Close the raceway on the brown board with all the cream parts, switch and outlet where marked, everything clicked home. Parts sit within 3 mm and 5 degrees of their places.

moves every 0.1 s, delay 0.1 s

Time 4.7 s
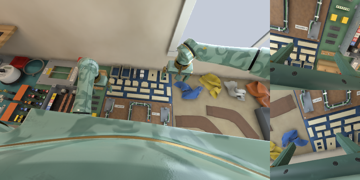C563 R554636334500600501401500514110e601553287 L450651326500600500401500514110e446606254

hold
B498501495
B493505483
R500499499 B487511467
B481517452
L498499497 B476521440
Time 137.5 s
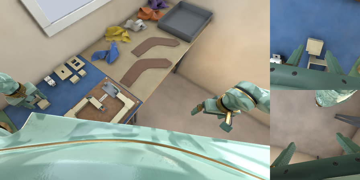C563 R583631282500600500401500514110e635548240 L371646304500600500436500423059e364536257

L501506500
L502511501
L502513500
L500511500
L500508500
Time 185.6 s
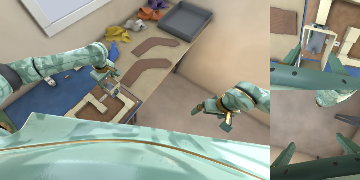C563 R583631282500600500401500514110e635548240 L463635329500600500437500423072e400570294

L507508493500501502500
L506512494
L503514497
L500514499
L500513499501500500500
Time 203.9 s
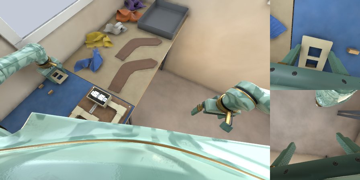C563 R583631282500600500401500514110e635548240 L382653349500600500451500413073e386565284

L513483493
L528479485
L542480477
L552483472
L556486470
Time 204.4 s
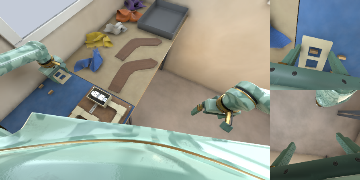C563 R583631282500600500401500514110e635548240 L395644342499600501451500413073e379560278

L557488470
L558489470
L557488469499500499500
L557489469
L557491470
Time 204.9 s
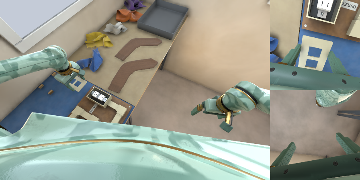C563 R583631282500600500401500514110e635548240 L424637326499600501451500413073e377558276

L552496473
L544501477
L533506483e514512510
L522508488
L511506494
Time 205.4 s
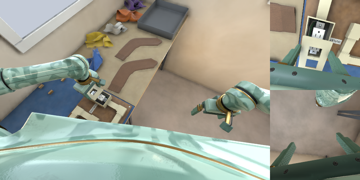C563 R583631282500600500401500514110e635548240 L447637314500600500451500413073e384566281

hold
hold
hold
hold
L507500496
L513501492
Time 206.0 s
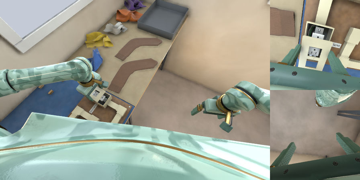C563 R583631282500600500401500514110e635548240 L449638313500600500451500413073e386567282

L516501491501500499500
L515501492
L509503494
L504505497
L500507499
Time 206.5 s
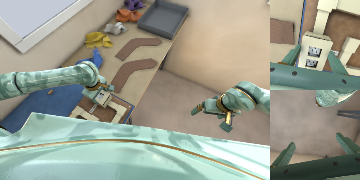C563 R583631282500600500401500514110e635548240 L455640309501600501451501413073e389570283

L499507500
L500505500
hold
L500502500
L500503500
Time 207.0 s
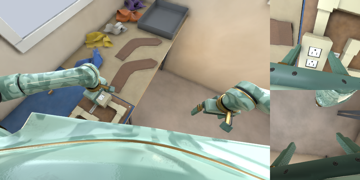C563 R583631282500600500401500514110e635548240 L456642309501600501451501413073e390572282

hold
L500501499
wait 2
L500503500
L500505500
L500508500
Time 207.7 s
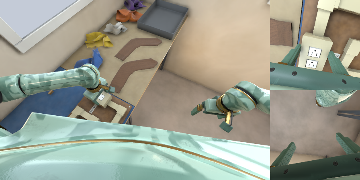C563 R583631282500600500401500514110e635548240 L456643310500600501451501413073e390572282

L500512499
hold
hold
L500504499
L500499499
